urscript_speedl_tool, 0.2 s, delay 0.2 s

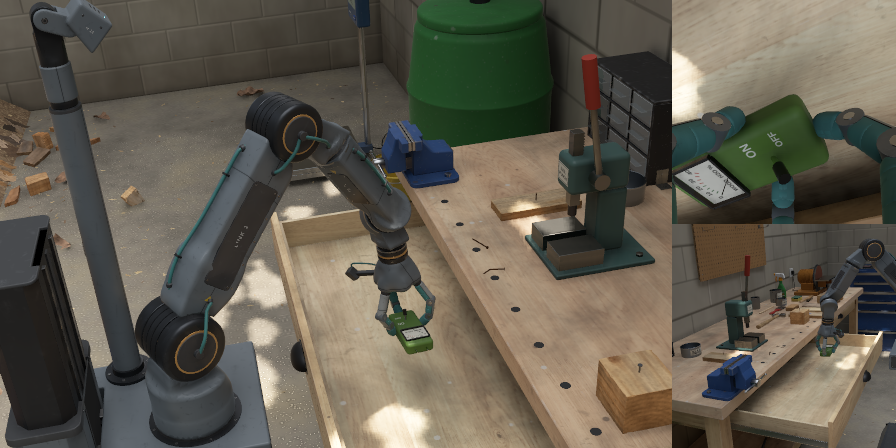R 59 1052 1463, 11 99 -3, 67 -5 74, 56, tips 0 -39 146, 27 15 145, -33 18 146. Camera 1903, -4 49 87, 100 8 0

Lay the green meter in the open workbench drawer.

speedl(in_tool([0.018, -0.009, 0.116, 0.00, 0.00, 0.00]), a=5)
rq_move(182)
set_thumb([0.000, 0.000, 0.000])
set_index([0.000, 0.000, 0.000])
set_middle([0.000, 0.000, 0.000])
